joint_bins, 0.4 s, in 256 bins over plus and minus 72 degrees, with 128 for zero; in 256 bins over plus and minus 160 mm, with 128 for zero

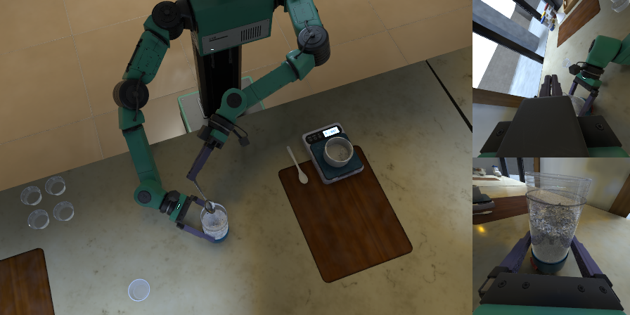R joints 73 49 -118 52 34 49 -130, 653 -250 60, 65 72 -24, 74 -67 0, 74. L joints 96 -1 -103 80 27 -27 26, 555 -279 255, 59 -74 -33, -64 -17 -75, 2. Torso joints 671. Camera 1028 -318 1363, -40 14 -91, 33 94 0

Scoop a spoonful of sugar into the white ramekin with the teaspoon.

128 128 128 128 128 128 128 216 128 128 128 129 128 128 128 1 128
